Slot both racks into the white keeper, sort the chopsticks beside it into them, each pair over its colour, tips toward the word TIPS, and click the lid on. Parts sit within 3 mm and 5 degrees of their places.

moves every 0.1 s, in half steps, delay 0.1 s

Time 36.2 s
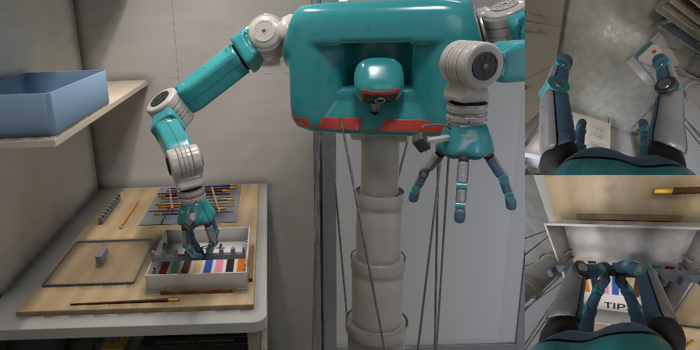C517 R464634535512599503430506571014t500487622i514500622m500514622r486500622e442565603 L580579458501600500406500534126t500573623i573500623m500427623r427500623e647526483

R500508500
R499508502
R501508503
R501508503
R501510503
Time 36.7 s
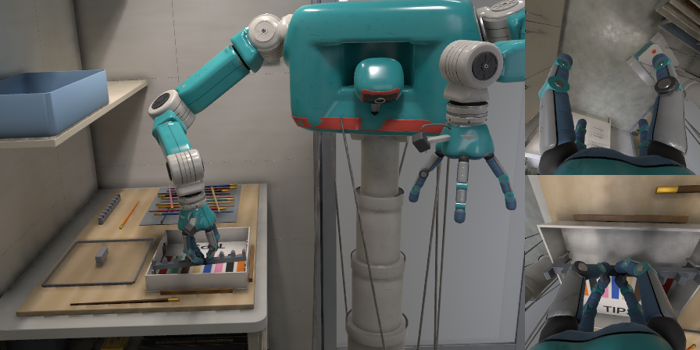C517 R464637535512599503430506571014t500487622i514500622m500514622r486500622e443566602 L580579458501600500406500534126t500573623i573500623m500427623r427500623e647526483

R499510502
R500510500
R502510501501500503500
R502510501i471501478m501471479r528501480
R499498502500500500500
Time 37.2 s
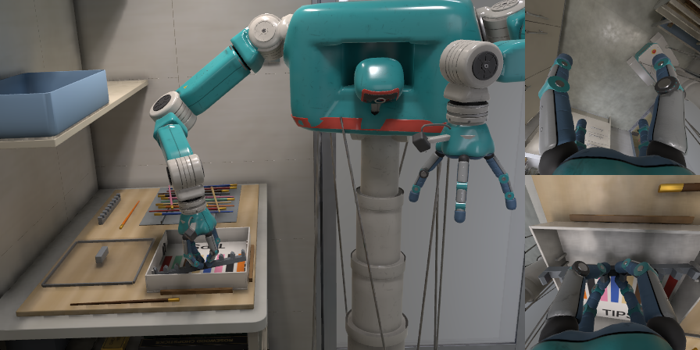C517 R464639535512599503430506571014t500487622i514500622m500514622r486500622e443567602 L580579458501600500406500534126t500573623i573500623m500427623r427500623e647526483

hold
R500498500
hold
R502494501499500502500
hold
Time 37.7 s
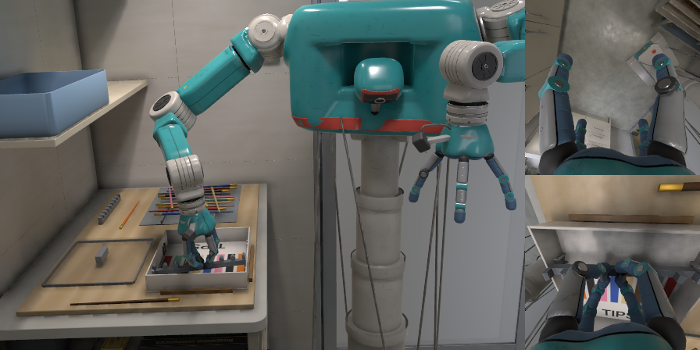C517 R463639535512599503430506571014t500487622i514500622m500514622r486500622e443567602 L580579458501600500406500534126t500573623i573500623m500427623r427500623e647526483

Rt500517489i471501478m501471479r528501480
R502490501i471501478m501471479r528501480
R502482501i471501478m501471479r528501480
R502474501i471501478m501471479r528501480
R501470503i471501478m501471479r528501481
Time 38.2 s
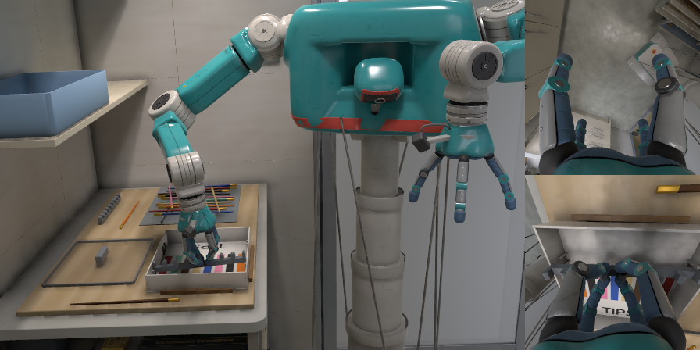C517 R464637535511599503430506571014t500487622i514500622m500514622r486500622e443567602 L580579458501600500406500534126t500573623i573500623m500427623r427500623e647526483

R501474503i471501478m501471479r528501481
R499484502i471501478m501471479r528501481
R501492503t500517490i471501478m501471479r528501481
R501496503i471501478m501471479r528501481
Ri471501478m501471479r528501481
